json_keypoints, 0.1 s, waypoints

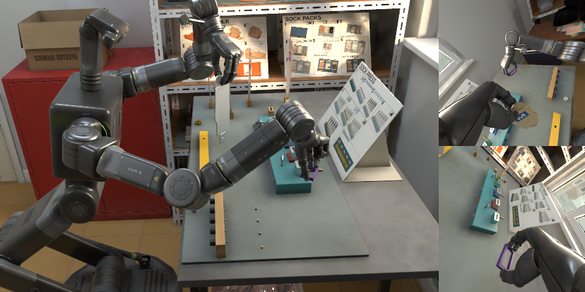R 668 -276 171, 17 -6 -98, 47 88 2, 49, tips 16 13 124, 23 78 125, 7 75 125, -10 43 56, -22 42 50. L 451 -35 348, -11 -7 -99, -72 69 3, 0, tips 15 -39 124, 23 -54 125, 7 -53 125, -10 -40 58, -21 -39 54. Base. Camera 392 -1267 807, 3 87 -48, 100 -5 -4
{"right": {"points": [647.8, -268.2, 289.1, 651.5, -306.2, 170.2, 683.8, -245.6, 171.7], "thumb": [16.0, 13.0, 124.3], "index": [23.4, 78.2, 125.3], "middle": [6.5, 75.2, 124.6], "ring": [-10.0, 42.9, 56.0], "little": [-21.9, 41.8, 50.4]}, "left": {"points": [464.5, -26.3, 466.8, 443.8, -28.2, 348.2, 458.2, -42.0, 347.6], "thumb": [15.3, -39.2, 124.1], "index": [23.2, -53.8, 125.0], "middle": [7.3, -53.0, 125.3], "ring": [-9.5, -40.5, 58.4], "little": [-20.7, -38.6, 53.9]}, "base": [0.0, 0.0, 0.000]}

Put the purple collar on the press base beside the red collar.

{"right": {"points": [652.1, -202.7, 273.5, 664.9, -232.1, 154.7, 681.0, -180.4, 156.0], "thumb": [18.2, 32.0, 121.3], "index": [22.6, 66.5, 123.4], "middle": [6.4, 68.0, 122.9], "ring": [-10.2, 42.3, 55.9], "little": [-21.1, 40.9, 51.1]}, "left": {"points": [464.0, -25.7, 467.4, 443.3, -28.0, 348.7, 458.2, -42.0, 348.2], "thumb": [17.2, -54.6, 118.3], "index": [21.6, -47.8, 122.2], "middle": [6.1, -45.7, 121.5], "ring": [-9.7, -39.9, 58.7], "little": [-20.1, -38.4, 54.0]}, "base": [-0.2, -0.4, -0.001]}
